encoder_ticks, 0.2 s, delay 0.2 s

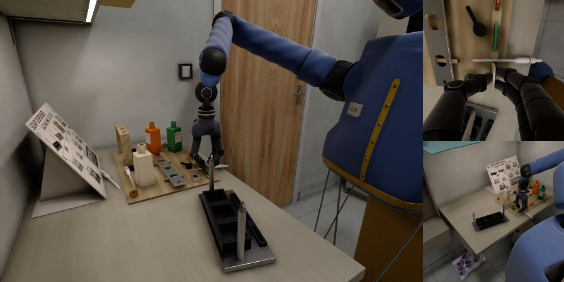R joints 123 36 -124 124 -64 14 -24, 634 -171 55, 0 1 -100, -95 -31 -1, 0, tips 0 -11 175, 15 10 178, -15 10 178. Torso joints 558. Base. Camera 752 592 401, -17 -93 -31, -98 18 0
3448,2454,631,3459,1321,2207,1771,0,0,-11,175,15,10,178,-15,10,178,558,0,0,2048

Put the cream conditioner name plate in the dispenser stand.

3478,2434,687,3513,1320,2243,1887,0,0,13,162,15,-11,167,-15,-11,167,559,0,0,2048
